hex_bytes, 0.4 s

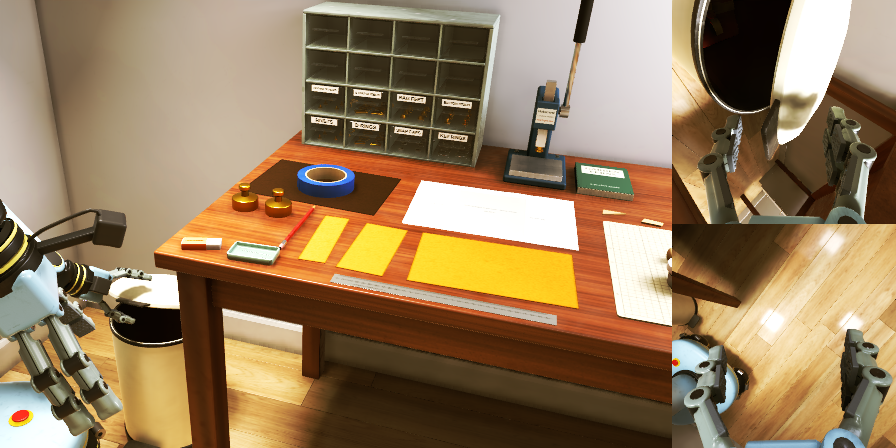R -219 402 479, 33 92 21, 40 7 -92, 104. L -414 783 1184, 60 61 51, 20 -74 64, 80. Camera 1229, 1 44 90, 100 -3 0

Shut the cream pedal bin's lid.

80080080080080080000084C5F08C77CC7278203A0
